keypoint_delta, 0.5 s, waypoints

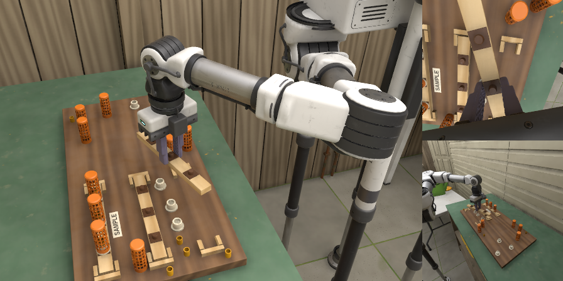R -83 573 686, 0 100 0, 78 0 62, 25. Base. Camera 702, 0 62 79, 100 0 0

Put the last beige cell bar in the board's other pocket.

R544531458499500515504500485 B499500500
